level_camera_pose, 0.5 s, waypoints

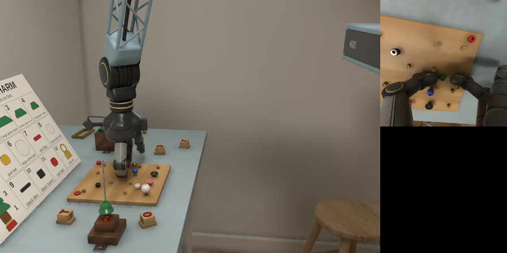R -178 446 968, 0 100 4, 0 -4 100, 25, tips 0 -25 157, 30 122 159, 0 23 160, -30 122 159. Base. Camera 1261, 0 31 95, 100 0 0
R456611492500600504500496600025t500500500i500500500m500500500r500500500 B500500500

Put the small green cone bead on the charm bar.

R456612492500600504500496600013t500504501i500502498m500492500r500502498
